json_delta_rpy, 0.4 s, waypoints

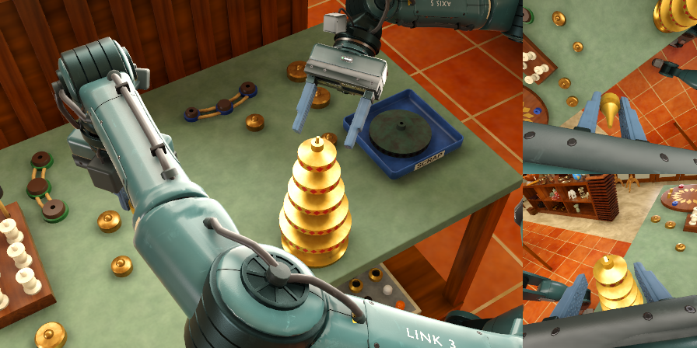R 443 -59 246, -6 87 -49, 100 7 0, 70. L 575 196 295, 0 0 -100, -99 -11 0, 27. Base. Camera 195 504 891, 35 -54 -77, -87 -49 -5

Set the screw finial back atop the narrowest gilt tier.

{"right": {"position": {"x": 5.6, "y": -83.1, "z": 28.3}, "rotation": {"roll": -0.5, "pitch": 0.1, "yaw": 0.1}}, "left": {"position": {"x": -46.8, "y": -81.8, "z": -2.6}, "rotation": {"roll": -0.1, "pitch": 0.2, "yaw": 0.0}, "grip": 0.00}, "base": {"forward": 0.0, "left": -0.1, "turn_left": 0.0}}
